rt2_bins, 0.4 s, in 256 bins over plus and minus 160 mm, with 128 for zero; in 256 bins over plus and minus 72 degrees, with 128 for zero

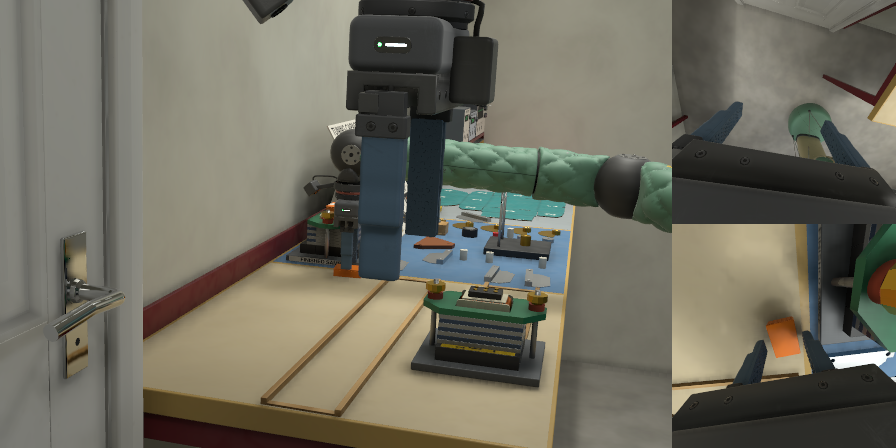R 920 -623 31, 0 0 -100, 9 -100 0, 50. L 606 468 321, 0 0 -100, 0 -100 0, 110. Base. Camera 513 951 422, 26 -95 -19, -96 -28 4

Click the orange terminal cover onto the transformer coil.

0 128 128 118 128 128 128 138 128 128 128 128 128 128 0 128 128 128
